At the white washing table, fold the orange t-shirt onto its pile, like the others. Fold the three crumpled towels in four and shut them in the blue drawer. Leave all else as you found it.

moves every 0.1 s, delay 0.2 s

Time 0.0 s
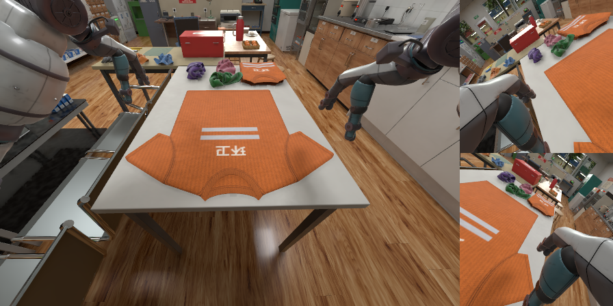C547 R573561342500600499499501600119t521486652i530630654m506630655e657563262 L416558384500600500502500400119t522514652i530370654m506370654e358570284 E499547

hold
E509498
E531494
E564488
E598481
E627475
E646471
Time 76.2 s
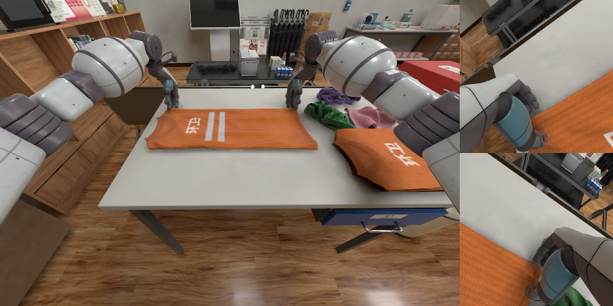C546 R577595426500592461500539592052t521522653i530594655m506594655e610548315 L426594426500592461500461408053t521478653i530405655m506405654e390549316 E500546

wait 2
R500495503501500500500 L500495503
R500489506502500500500 L500489506501500500500
R500482509503500500500 L501482509503500500500
R500478509504500500500 L500478509504500500500
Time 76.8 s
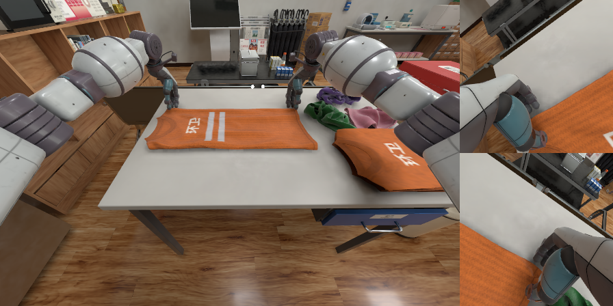C546 R577594426500592461500539592052t521522653i530594655m506594655e610547315 L426593426500592461500461408052t521478653i530405655m506405654e390549316 E500546

R499474506506500500500 L501474506506503499500
R498472501508500500500 L503473501507506499500e488490494
R498473495509500500500 L507474496508509499500
R499475492509500500500 L511474494509511499500
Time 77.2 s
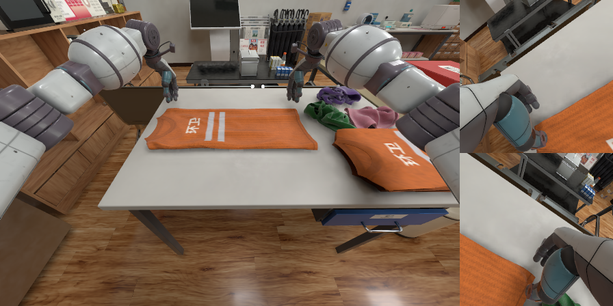C546 R577586430500594466500534594052t521522653i530594655m506594655e609543316 L426585429500594466498466406052t521478653i530405655m506405654e391545317 E500546

R499479490509500500500 L515478493510512498500
R498481491509500500500 L516482494509512498500
R498485490508500500500 L516489494507512498500
R498487490508500500500 L517493494506513498500
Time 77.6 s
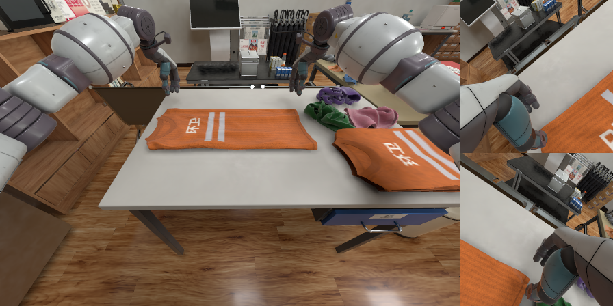C546 R576576428500598479500521598052t521522653i530594655m506594655e618542311 L430575428497598479484478404052t521478653i530405655m506405654e384544313 E500546

R498489489507500501500 L517497494504514498500
R497490488507500501500 L518497495503514498500
R497491488506500500500 L520497496502514497500
R496492487506500500500 L521497495502515497500
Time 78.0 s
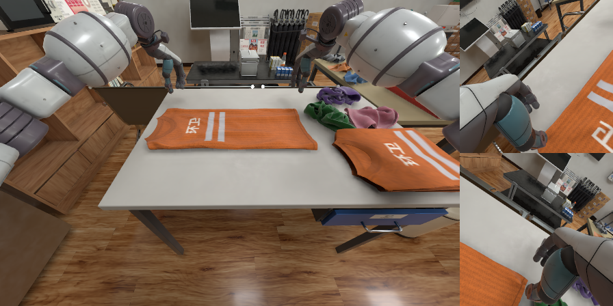C546 R575570424501600490500510600052t521522653i530594655m506594655e626543305 L437571426496599488466487407052t521478653i530405655m506405654e381546311 E500546

R496492486506500500500 L522498495502515498500e504502502
R495493484506500500500 L522498495502515498500e505501503
R495494483506500501500 L524498495502514498500
R495494483506500501500 L525499494502514498500
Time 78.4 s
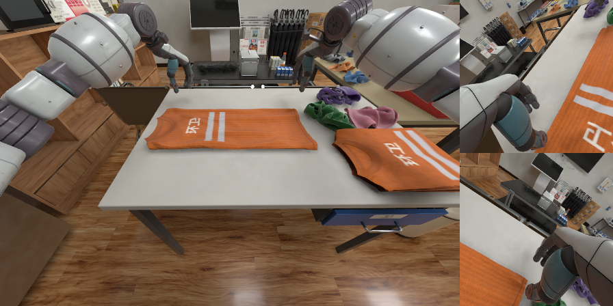C546 R574566419501600500500500600052t521522653i530594655m506594655e632544300 L445570424497600492447492415052t521478653i530405655m506405654e383547312 E500546

R495495482506500500500 L527499495502515498500
R494496482506500500500 L527499495502515498500
R495498482506500500500 L525500495502513498500
R496499484505500500500 L523500496502511498500
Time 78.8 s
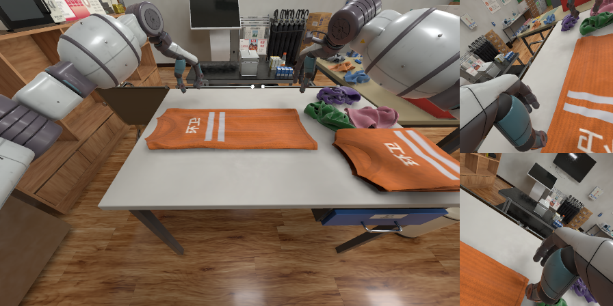C546 R571564413501600509500491600052t521522653i530594655m506594655e638545294 L456569422498600496431496428052t521478653i530405655m506405654e386549314 E500546

R496499488504500500500 L518499497501509498500
R497500492 L513500498501506499500
R498501496 L506501499
R499500498500499500500 L503501500500501500500
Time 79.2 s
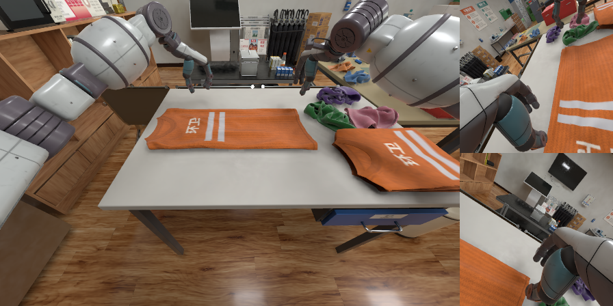C546 R569563407501599517500483599052t521522653i530594655m506594655e643546289 L465569421500600499420499440052t521478653i530405655m506405654e390551316 E500546

hold
L500500500
hold
hold
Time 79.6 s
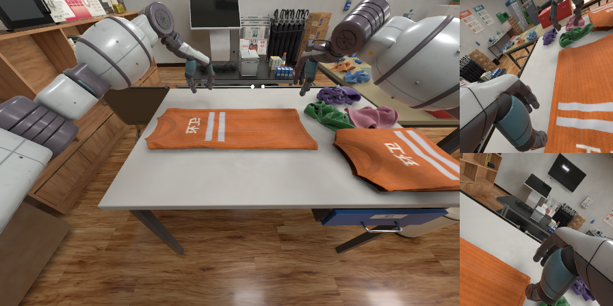C546 R569563405501598518500482598052t521522653i530594655m506594655e644546288 L467569421500600500418500442052t521478653i530405655m506405654e392551316 E500546

R498501500500500502500
R495501500500500503500e501498499
R493502499499500505500e501498499
R489502498498500507500e501499499
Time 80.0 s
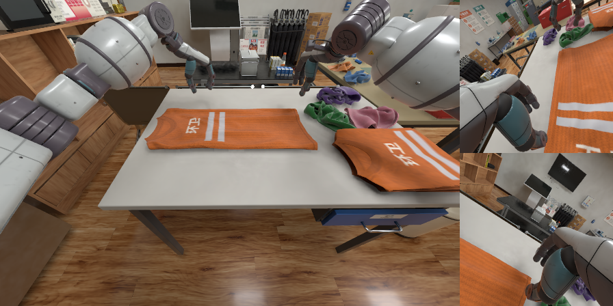C546 R569563405499598518500482598052t521522653i530594655m506594655e644547288 L467569420500600500418500442052t521478653i530405655m506405654e391551316 E500546

R486503497498500510500e501502499
R482503497498500512500e501502499 Le498497499
R480503496497500514500e501504498
R477502495496500517500e501503498
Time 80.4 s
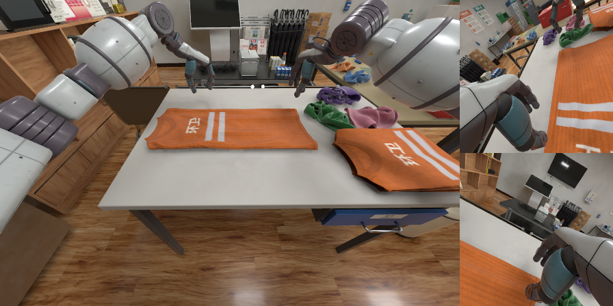C546 R563564404488598515502485599052t521522653i530594655m506594655e644546287 L467569420500600500418500442052t521478653i530405655m506405654e391551316 E500546

R475502494495501519500e501504498
R473499494494501521500e501504498
R471497493493501523500e501504498
R470494492492502526500e502505497
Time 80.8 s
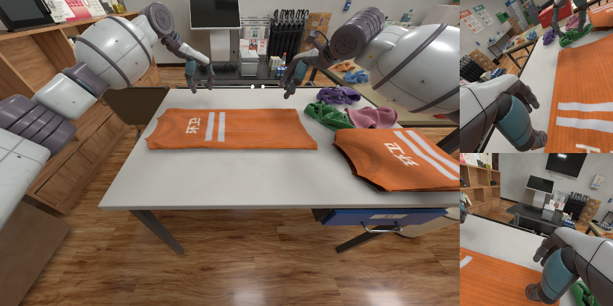C546 R553565402466593510506492599052t521522653i530594655m506594655e644548287 L467569421500600500418500442052t521478653i530405655m506405654e391550316 E500546

R469491492491503528500e502505497
R470488492490504529500e502505497
R471484492488504531500e502504497
R473481493486505533500e502507496
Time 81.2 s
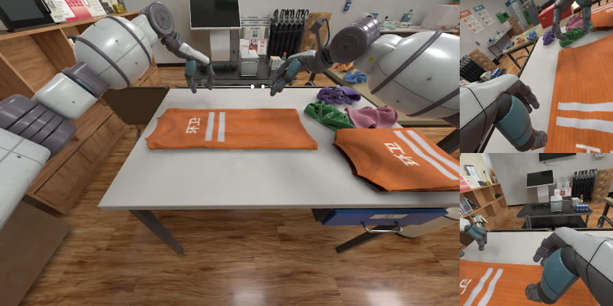C546 R539561399435576502509506599052t521522653i530594655m506594655e644549286 L467569420500600500418500442052t521478653i530405655m506405654e391550316 E500546

R477476495484506535500e501507497
R481473496482507536500e501507497
R486471499480507537500e502506496
R490470503479508538500e502507496
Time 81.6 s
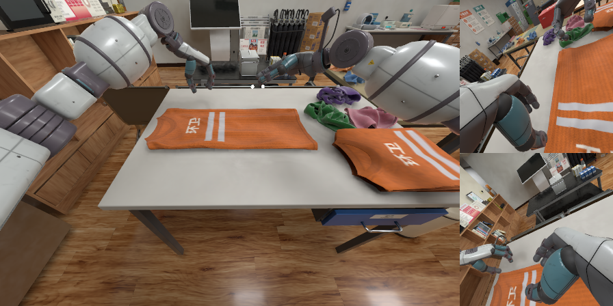C546 R527551396408539496509531595052t521522653i530594655m506594655e645551285 L467569420500600500418500442052t521478653i530405655m506405654e391550316 E500546

R497469507477509539500e501507497
R503470510475509540500e501507497
R510471514474509541500e501506497
R516474518472509541500e501508496
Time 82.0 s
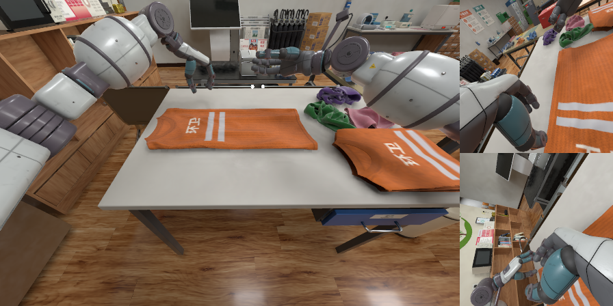C546 R524536398401486504495560580052t521522653i530594655m506594655e645553284 L467569420500600500418500442052t521478653i530405655m506405654e391550316 E500546

R523479522471509542500e501509496
R527485524470509542500e501509496
R530492526470510541500e501507497
R531495526470509541500e500504499
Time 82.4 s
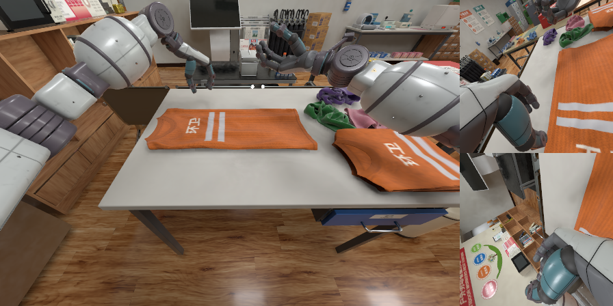C546 R532524407426441531463575555052t521522653i530594655m506594655e646556283 L467569421500600500418500442052t521478653i530405655m506405654e391550316 E500546

R529500525471508540500
R525503523472507539500
R519504519473506537500
R512504516474505535500
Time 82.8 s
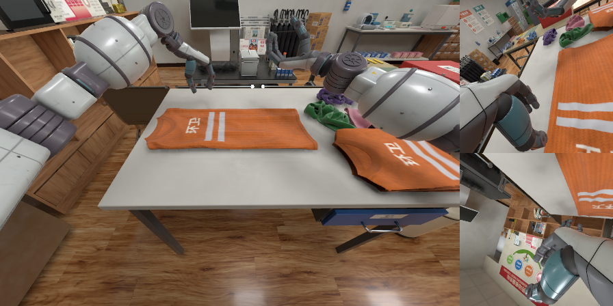C546 R546522419469431566428562531052t521522653i530594655m506594655e646558282 L467569420500600500418500442052t521478653i530405655m506405654e391550316 E500546

R504504512475504533500e494497508
R496504509475502531500e492498510
R490505506476501528500e491497512
R487506503476501526500e491494513
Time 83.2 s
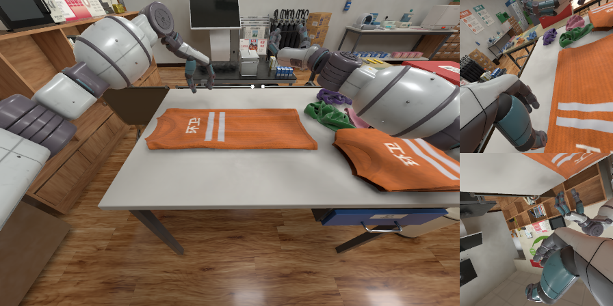C546 R552525426504454589407530520052t521522653i530594655m506594655e644559285 L467569421500600500418500442052t521478653i530405655m506405654e391550316 E500546

R484510500475501525500e491495512
R482513497474501523500e491495511
R481518493473501521500e492495510
R481522490473501519500e493495509
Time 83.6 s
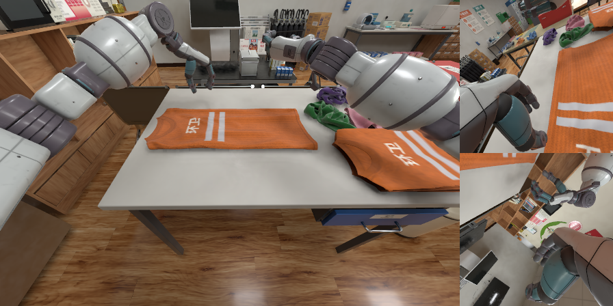C546 R547530427516491598401500516052t521522653i530594655m506594655e640557289 L467569420500600500418500442052t521478653i530405655m506405654e391550316 E500546

R480525486472501517500e493495509
R481527483471501515500e494494508
R481527478471501513500e493496508
R481528474471501512500e494496507
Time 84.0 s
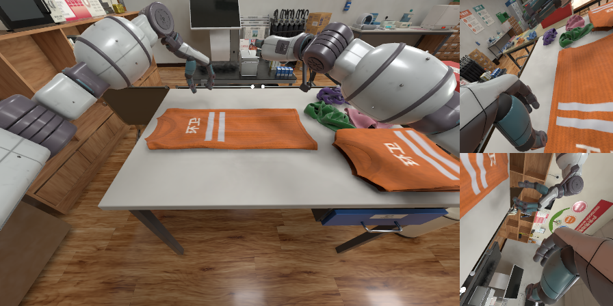C546 R539541422515532594404482521052t521522653i530594655m506594655e637556293 L467569420500600500418500442052t521478653i530405655m506405654e391550316 E500546

R481526470472501510500
R482524468473501508500
R482521466474500506500
R483518465474499505500
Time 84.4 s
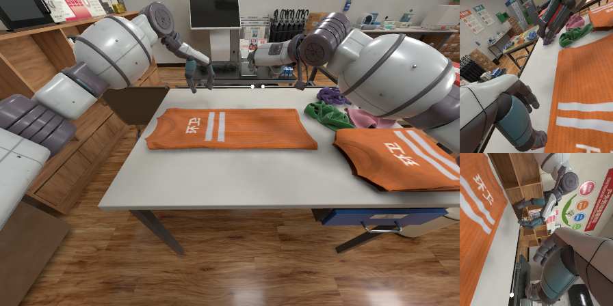C546 R531554411508567573408477531052t521522653i530594655m506594655e635554296 L467569420500600500418500442052t521478653i530405655m506405654e391550316 E500546

R484515464476498504500
R486512464477498503500
R488510465479498502500
R490507466481498501500
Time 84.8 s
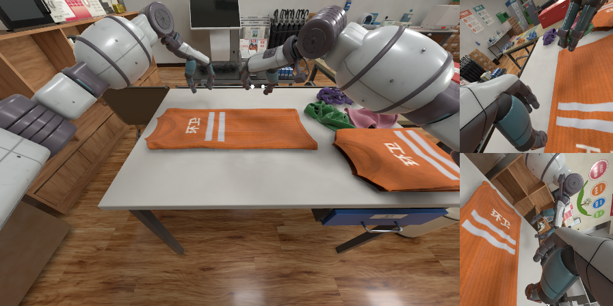C546 R524562395502589546409483537052t521522653i530594655m506594655e633553298 L467569420500600500418500442052t521478653i530405655m506405654e391550316 E500546

R491505468483498501500
R492503471484497501500
R494502473486497500500
R495501477488498500500
